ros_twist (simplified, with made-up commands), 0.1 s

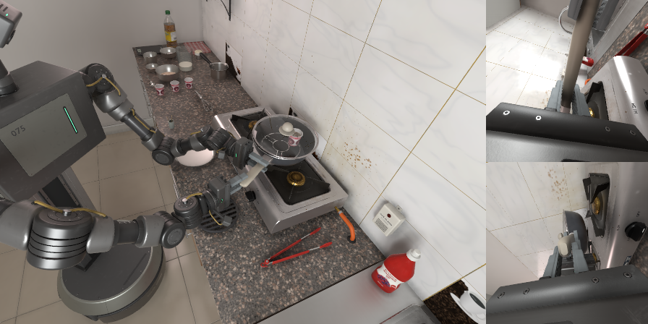R 696 175 240, 47 88 -1, 0 -1 -100, 20. L 737 274 229, 96 -27 -4, -6 -8 -99, 18. Camera 862 -353 866, -22 68 -70, 93 36 6

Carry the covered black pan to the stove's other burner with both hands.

right_twist: {linear: {x: 0.110, y: -0.111, z: 0.004}, angular: {x: 0.05, y: 0.05, z: -0.22}}
right_gripper: {position: 0.000}
left_twist: {linear: {x: 0.132, y: -0.107, z: -0.006}, angular: {x: 0.05, y: 0.04, z: -0.23}}
left_gripper: {position: 0.000}
